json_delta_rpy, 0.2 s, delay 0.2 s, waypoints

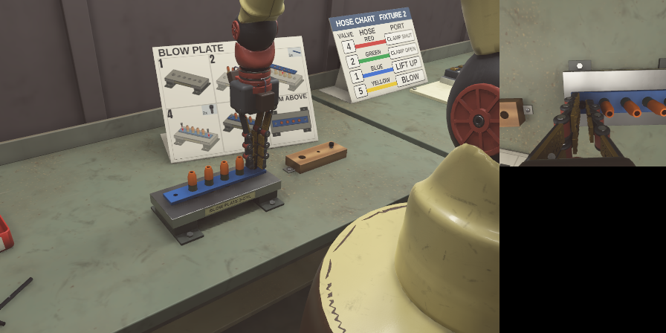R 508 -291 951, 0 0 -100, 33 94 0, 9. Base. Camera 34 384 1392, 51 -71 -49, -81 -58 0

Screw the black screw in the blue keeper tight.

{"arm": {"position": {"x": -0.6, "y": 0.0, "z": 0.1}, "rotation": {"roll": 0.1, "pitch": 0.0, "yaw": 0.5}, "grip": 0.15}, "base": {"forward": 0.6, "left": -1.0, "turn_left": 0.0}}
